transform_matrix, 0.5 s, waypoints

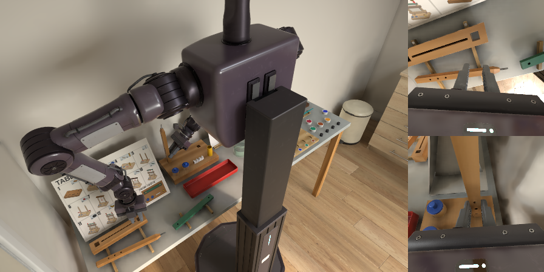R 453 102 846, 0 82 -57, 100 0 0, 17. L 188 401 875, 0 0 -100, -38 -92 0, 24. Base. Camera -462 451 1797, 64 -40 -66, -58 -81 -7
right matrix: 0.003 1.000 0.000 0.453 0.570 -0.002 0.822 0.102 0.822 -0.002 -0.570 0.846; gripper: 0.017
left matrix: 0.925 -0.380 0.001 0.188 -0.380 -0.925 0.001 0.401 0.001 -0.001 -1.000 0.875; gripper: 0.024
base: 0.000 0.000 0.000

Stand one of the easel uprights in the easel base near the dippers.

right matrix: -0.003 1.000 0.004 0.454 0.573 -0.001 0.819 0.102 0.819 0.005 -0.573 0.845; gripper: 0.032
left matrix: 0.925 -0.380 0.001 0.189 -0.380 -0.925 0.001 0.401 0.000 -0.001 -1.000 0.875
